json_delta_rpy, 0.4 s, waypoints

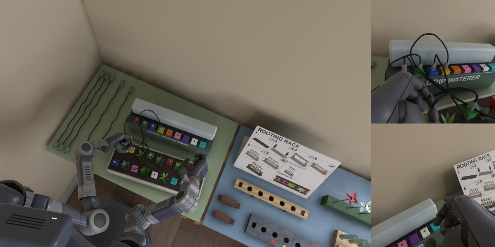R 519 -263 301, 48 56 -67, 76 -65 0, 12, tips 18 28 106, 17 66 107, 6 43 74, -10 40 66, -21 39 60. L 482 17 156, 6 -72 -69, -100 -7 -1, 0, tips 18 -39 105, 19 -52 107, 6 -44 66, -10 -41 58, -21 -40 53. Base. Camera 200 -272 1477, 36 7 -93, 40 -91 8

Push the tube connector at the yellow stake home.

{"right": {"position": {"x": -0.6, "y": -0.1, "z": 0.1}, "grip": 0.13, "thumb": {"thumb_x": 0.0, "thumb_y": -0.7, "thumb_z": -0.1}, "index": {"index_x": -0.1, "index_y": -0.4, "index_z": -0.1}, "middle": {"middle_x": -0.1, "middle_y": 0.1, "middle_z": 0.0}, "ring": {"ring_x": 0.0, "ring_y": 0.3, "ring_z": -0.1}, "little": {"little_x": 0.3, "little_y": -0.1, "little_z": -0.7}}, "left": {"position": {"x": -0.4, "y": 1.1, "z": -14.5}, "rotation": {"roll": 0.3, "pitch": 0.0, "yaw": 2.8}, "thumb": {"thumb_x": 4.2, "thumb_y": -26.3, "thumb_z": -19.7}, "index": {"index_x": 6.1, "index_y": 25.8, "index_z": -21.6}, "middle": {"middle_x": 0.0, "middle_y": -1.0, "middle_z": -2.9}, "ring": {"ring_x": -1.0, "ring_y": -1.5, "ring_z": -1.9}, "little": {"little_x": 0.1, "little_y": -0.7, "little_z": -0.6}}}
